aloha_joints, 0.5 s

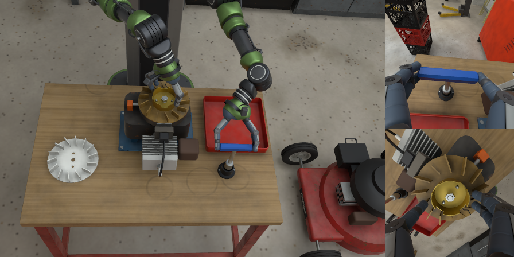R joints -31 6 106 10 -73 166, 481 45 240, 0 0 -100, -69 -72 0, 84, tips 0 -51 146, 12 50 147, -12 50 147. L joints 18 2 84 63 -65 33, 635 275 177, 82 0 -57, 1 -100 0, 104, tips 0 59 145, 12 -62 147, -12 -62 147. Torso joints 757. Base. Camera 1284 -2 1319, -53 10 -84, 3 99 10
[0.323, 0.034, 1.473, 1.102, -1.132, 0.573, 0.82, 0.000, 0.059, 0.145, 0.012, -0.062, 0.147, -0.012, -0.062, 0.147, -0.549, 0.112, 1.847, 0.173, -1.281, 2.890, 0.66, 0.000, -0.051, 0.146, 0.012, 0.050, 0.147, -0.012, 0.050, 0.147, 0.757, 0.000, 0.000, 0.000]

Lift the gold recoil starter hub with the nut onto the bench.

[0.322, 0.041, 1.422, 1.121, -1.112, 0.529, 0.70, 0.000, 0.027, 0.145, 0.012, -0.033, 0.148, -0.012, -0.034, 0.148, -0.550, 0.104, 1.838, 0.172, -1.265, 2.889, 0.67, 0.000, -0.052, 0.146, 0.012, 0.050, 0.147, -0.012, 0.050, 0.147, 0.757, 0.000, 0.000, 0.000]
